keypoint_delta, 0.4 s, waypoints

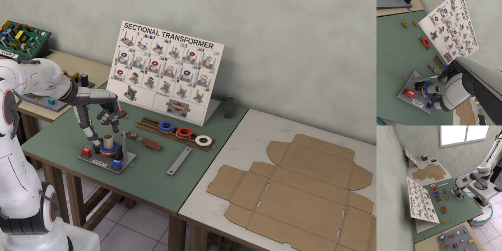R -214 809 1058, 35 92 -18, 51 -3 86, 38, tips 21 25 177, 21 107 178, 9 62 105, -14 57 93, -30 56 84. Base. Camera 899, 3 58 81, 100 -5 0

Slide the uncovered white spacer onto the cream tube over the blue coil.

R502491500497501497502501504t499500500i500500500m500500500r500500500l501500500 B500500500
